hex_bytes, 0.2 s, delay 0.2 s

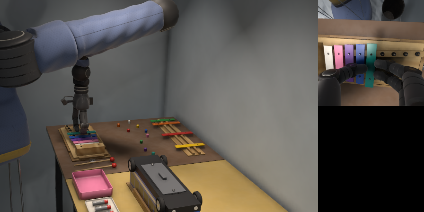R -296 680 1686, 2 100 -6, -36 6 93, 15, tips 0 -20 160, 15 17 161, -15 17 161. Base. Camera 719, 2 31 95, 100 -6 0

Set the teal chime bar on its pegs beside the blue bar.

8018017F3800800800FFB800800800800800800800800800800800800
